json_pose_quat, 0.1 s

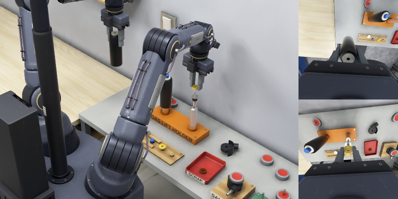R 561 -80 242, -1 0 -100, 0 -100 0, 26. L 443 236 353, 0 -1 -100, -1 -100 1, 50. Base. Camera -648 -991 1240, 59 56 -58, 70 -72 1
{"right": {"position": [0.561, -0.080, 0.242], "rotation": [0.000, 1.000, -0.001, -0.003], "gripper": 0.026}, "left": {"position": [0.443, 0.236, 0.353], "rotation": [0.003, 1.000, -0.003, 0.000], "gripper": 0.050}, "base": [0.000, 0.000, 0.000]}

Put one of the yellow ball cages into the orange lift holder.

{"right": {"position": [0.560, -0.081, 0.239], "rotation": [-0.001, 1.000, -0.001, -0.001], "gripper": 0.000}, "left": {"position": [0.443, 0.236, 0.354], "gripper": 0.040}}
